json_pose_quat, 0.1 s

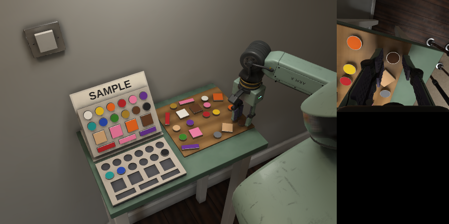R 586 -226 39, 0 0 -100, -98 -20 0, 34. Base. Camera 63 354 833, 61 -35 -72, -51 -86 -1
{"arm": {"position": [0.586, -0.226, 0.039], "rotation": [0.001, 0.774, -0.633, -0.002], "gripper": 0.034}, "base": [0.000, 0.000, 0.000]}

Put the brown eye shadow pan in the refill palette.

{"arm": {"position": [0.587, -0.226, 0.031]}}
